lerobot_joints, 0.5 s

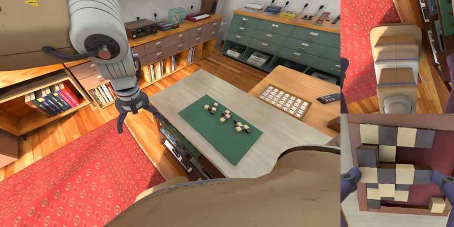R joints 78 137 -114 85 -57 11 25, -106 -688 55, -2 0 -100, 97 26 -2, 88, tips 0 -54 146, 0 50 146. L joints 116 -11 -97 81 -81 25 -87, 347 -25 235, 0 0 -100, 0 -100 0, 126, tips 0 75 146, 0 -74 147. Torso joints 518. Base. Camera 98 -49 583, 58 -21 -79, -36 -93 -1
{"right_j1.pos": 77.7, "right_j2.pos": 136.7, "right_j3.pos": -114.3, "right_j4.pos": 84.9, "right_j5.pos": -56.8, "right_j6.pos": 11.4, "right_j7.pos": 25.0, "right_grip.pos": 70, "right_thumb_x.pos": 0.0, "right_thumb_y.pos": -54.5, "right_thumb_z.pos": 145.8, "right_index_x.pos": 0.0, "right_index_y.pos": 50.1, "right_index_z.pos": 146.3, "left_j1.pos": 115.7, "left_j2.pos": -11.5, "left_j3.pos": -96.5, "left_j4.pos": 81.1, "left_j5.pos": -81.5, "left_j6.pos": 25.4, "left_j7.pos": -86.6, "left_grip.pos": 100, "left_thumb_x.pos": 0.0, "left_thumb_y.pos": 74.6, "left_thumb_z.pos": 146.0, "left_index_x.pos": 0.0, "left_index_y.pos": -74.1, "left_index_z.pos": 146.5, "t1.pos": 517.7, "forward.pos": 0.0, "left.pos": 0.0, "turn_left.pos": 0.0}

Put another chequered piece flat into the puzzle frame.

{"right_j1.pos": 79.4, "right_j2.pos": 135.8, "right_j3.pos": -116.4, "right_j4.pos": 83.5, "right_j5.pos": -55.9, "right_j6.pos": 10.8, "right_j7.pos": 25.6, "right_grip.pos": 58, "right_thumb_x.pos": 0.0, "right_thumb_y.pos": -18.1, "right_thumb_z.pos": 141.0, "right_index_x.pos": 0.0, "right_index_y.pos": 0.4, "right_index_z.pos": 134.3, "left_j1.pos": 115.7, "left_j2.pos": -11.5, "left_j3.pos": -96.5, "left_j4.pos": 81.1, "left_j5.pos": -81.5, "left_j6.pos": 25.4, "left_j7.pos": -86.6, "left_grip.pos": 100, "left_thumb_x.pos": 0.0, "left_thumb_y.pos": 74.6, "left_thumb_z.pos": 146.0, "left_index_x.pos": 0.0, "left_index_y.pos": -74.1, "left_index_z.pos": 146.5, "t1.pos": 517.7, "forward.pos": 0.0, "left.pos": -0.1, "turn_left.pos": 0.0}
